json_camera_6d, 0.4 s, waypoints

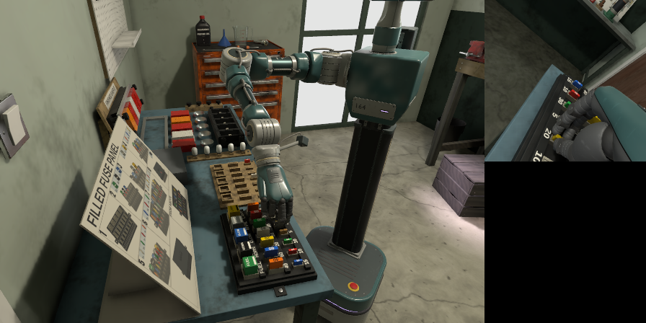R 94 145 754, 1 90 44, 23 42 -88, 0, tips 15 40 125, 25 55 126, 6 55 125, -10 43 56, -22 42 51. Camera 556, 0 -86 -51
{"arm": {"position": [0.094, 0.145, 0.754], "rotation": [0.973, -0.113, 0.202, 0.231, 0.423, -0.876], "gripper": 0.000, "thumb": [0.015, 0.040, 0.125], "index": [0.025, 0.055, 0.126], "middle": [0.006, 0.055, 0.125], "ring": [-0.010, 0.043, 0.056], "little": [-0.022, 0.042, 0.051]}}

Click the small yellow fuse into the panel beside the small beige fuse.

{"arm": {"position": [0.093, 0.144, 0.754], "rotation": [0.973, -0.112, 0.201, 0.230, 0.423, -0.876], "gripper": 0.006, "thumb": [0.015, 0.036, 0.125], "index": [0.025, 0.058, 0.126], "middle": [0.007, 0.059, 0.126], "ring": [-0.010, 0.043, 0.056], "little": [-0.021, 0.041, 0.052]}}
